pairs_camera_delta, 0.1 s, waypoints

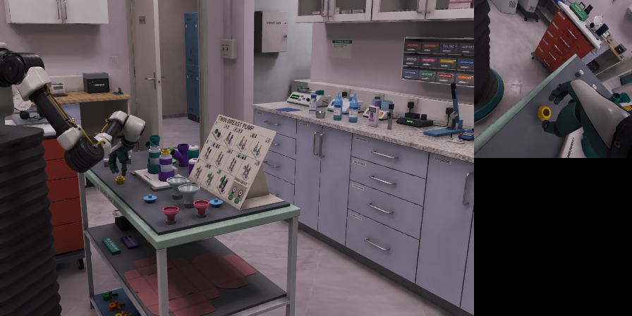R -478 54 1926, 0 97 25, -72 -18 67, 44, tips 15 18 125, 24 76 125, 6 76 125, -10 40 66, -22 39 60. Base. Camera 613, 0 -97 -26

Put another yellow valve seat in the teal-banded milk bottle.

position x=+1 y=+8 z=+3 grip=-6 thumb thumb_x=+0 thumb_y=+6 thumb_z=+0 index index_x=+0 index_y=-5 index_z=+0 middle middle_x=+0 middle_y=-5 middle_z=+0 ring ring_x=+0 ring_y=+0 ring_z=+0 little little_x=+0 little_y=+0 little_z=+0 | base forward=+0 left=+0 turn_left=+0.0
